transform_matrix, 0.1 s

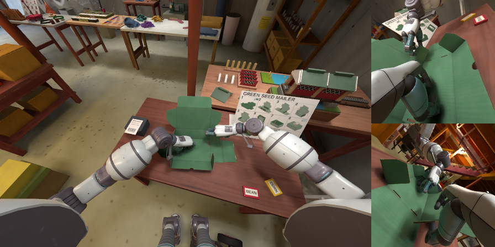R 532 -171 55, 34 35 -87, -6 93 36, 24, tips 24 27 133, 25 89 135, 9 55 93. L 451 1 -2, 1 -1 -100, -43 90 -1, 9, tips 25 -38 130, 26 -81 132, 9 -54 89. Base. Head 0 54. Camera 120 -1 744, 59 0 -81, 0 -100 0
right matrix: -0.938 -0.058 0.340 0.532 0.071 0.932 0.355 -0.171 -0.338 0.357 -0.871 0.055; gripper: 0.024; thumb: 0.024 0.027 0.133; index: 0.025 0.089 0.135; middle: 0.009 0.055 0.093
left matrix: -0.905 -0.426 0.009 0.451 -0.426 0.905 -0.009 0.001 -0.004 -0.012 -1.000 -0.002; gripper: 0.009; thumb: 0.025 -0.038 0.130; index: 0.026 -0.081 0.132; middle: 0.009 -0.054 0.089
base: 0.000 0.000 0.000
head: 0.000 0.942

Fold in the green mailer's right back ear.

right matrix: -0.941 -0.056 0.333 0.519 0.036 0.964 0.262 -0.146 -0.335 0.258 -0.906 0.061; gripper: 0.023; thumb: 0.024 0.028 0.133; index: 0.025 0.088 0.135; middle: 0.009 0.054 0.093
left matrix: -0.906 -0.423 0.001 0.448 -0.423 0.906 0.006 0.005 -0.003 0.005 -1.000 -0.016; gripper: 0.014; thumb: 0.025 -0.034 0.133; index: 0.026 -0.082 0.135; middle: 0.009 -0.054 0.088
